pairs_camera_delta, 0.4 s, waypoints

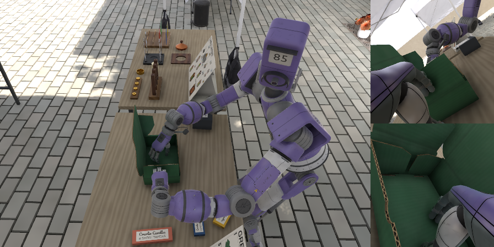R -119 172 1433, -2 74 67, -71 47 -53, 45, tips 14 15 124, 20 76 125, 4 75 125, -13 77 122. L -97 259 1217, -7 35 93, 10 93 -35, 60, tips 15 -10 125, 21 -84 125, 4 -84 126, -12 -85 122. Base. Camera 1108, 1 -74 -67

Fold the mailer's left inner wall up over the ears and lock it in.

R: position x=+2 y=+11 z=+12 rotation rx=+0.0 ry=+0.1 rz=-0.2 grip=-15 thumb thumb_x=+1 thumb_y=+6 thumb_z=+0 index index_x=+0 index_y=-2 index_z=+0 middle middle_x=+0 middle_y=-1 middle_z=+0 ring ring_x=+0 ring_y=+0 ring_z=+0 | L: position x=-7 y=-41 z=+50 rotation rx=+4.2 ry=-0.1 rz=+0.2 grip=+1 thumb thumb_x=+0 thumb_y=+0 thumb_z=+0 middle middle_x=+0 middle_y=+0 middle_z=+0 ring ring_x=+0 ring_y=+0 ring_z=+0 | base forward=+0 left=+0 turn_left=+0.0
